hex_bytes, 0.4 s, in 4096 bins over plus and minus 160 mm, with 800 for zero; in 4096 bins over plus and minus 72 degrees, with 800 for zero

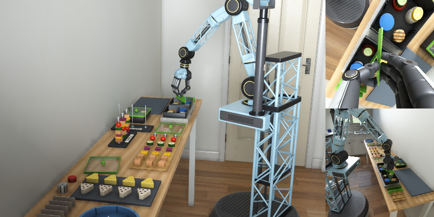R 120 683 2798, -14 99 -5, -92 -15 -35, 0, tips 0 -11 175, 30 9 177, 0 8 178, -30 8 177. Base. Camera 1688, 0 27 96, 100 0 0

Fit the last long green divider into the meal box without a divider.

C04A248698027B4A1AFFF800800800800800800800800800800800800800800800
